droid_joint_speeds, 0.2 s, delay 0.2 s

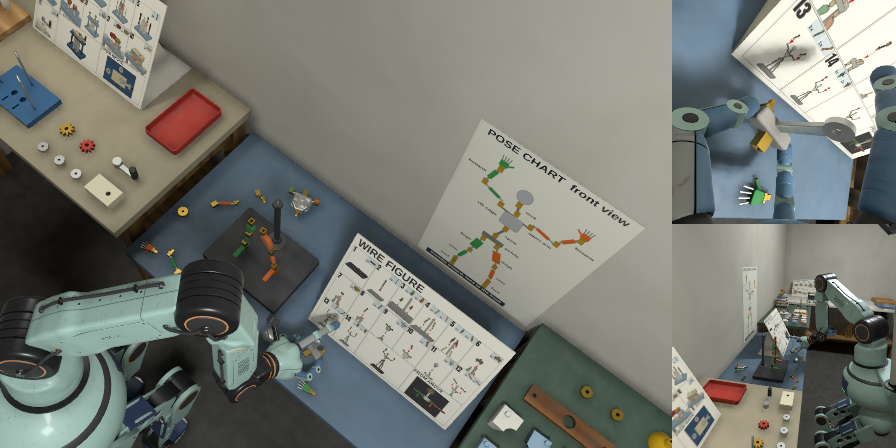R joints 53 49 126 142 61 -113, 357 -360 720, 77 -25 -58, 1 -92 40, 94, tips 0 -35 145, 78 45 143, -34 20 147. Torso joints 186. Base. Camera -13 -545 2192, 40 21 -89, 62 -78 9

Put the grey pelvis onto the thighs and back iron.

[0.24, 0.00, -0.41, -1.57, 0.42, 1.58, 0.44, 0.000, 0.000, 0.000, 0.000, 0.000, 0.000, 0.000, 0.000, 0.000, 0.000, 0.000, 0.000, 0.00]
